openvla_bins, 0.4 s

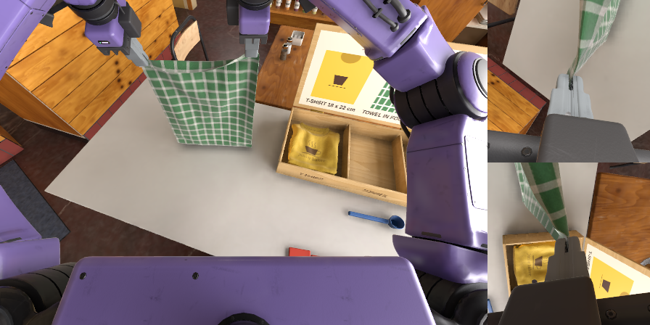R 17 -251 420, 0 13 99, 1 -99 13, 2. L -240 -240 437, 0 13 99, 1 99 -13, 3. Base. Head 0 60. Camera 640, 0 -50 -87

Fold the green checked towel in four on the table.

128 168 133 116 128 128 1 127 167 134 114 128 128 12 128 128 128 128 128
